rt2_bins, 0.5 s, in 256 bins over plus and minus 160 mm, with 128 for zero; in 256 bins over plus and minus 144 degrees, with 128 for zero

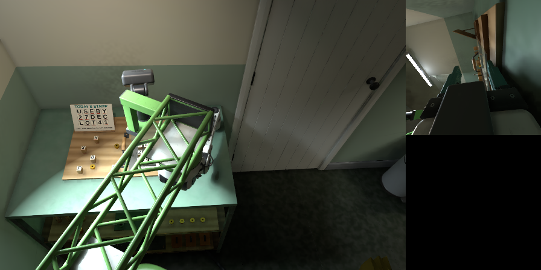R 777 269 55, -48 87 -3, 2 -3 -100, 62. Base. Camera -98 -224 1266, 57 21 -79, 41 -91 6

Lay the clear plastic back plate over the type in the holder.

0 128 129 127 125 126 128 219 128 128 128
